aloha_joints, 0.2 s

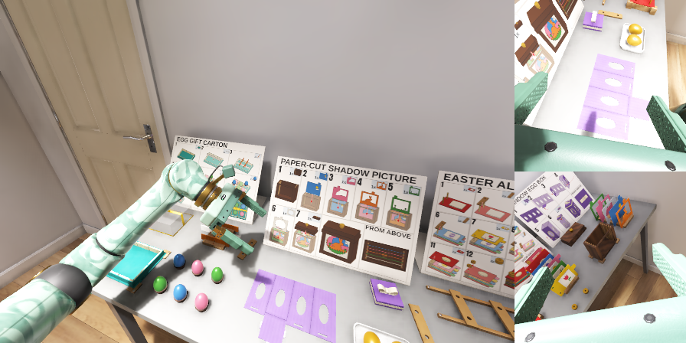R joints 150 22 48 124 53 131 -153, 131 -635 430, 62 -62 -48, -73 -67 -8, 110. L joints 51 41 -24 103 -112 98 -78, 515 155 184, 8 -82 -57, -100 -7 -5, 110. Torso joints 263. Base. Head 20 28. Camera 184 31 526, 83 30 -47, 34 -94 0
[0.890, 0.717, -0.423, 1.795, -1.953, 1.714, -1.360, 1.00, 2.613, 0.380, 0.846, 2.158, 0.924, 2.280, -2.678, 1.00, 0.263, 0.000, 0.000, 0.000, 0.343, 0.483]

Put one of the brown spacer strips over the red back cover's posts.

[0.918, 0.720, -0.460, 1.752, -1.959, 1.730, -1.405, 1.00, 2.612, 0.380, 0.847, 2.158, 0.924, 2.280, -2.677, 1.00, 0.263, 0.000, 0.000, 0.000, 0.343, 0.484]
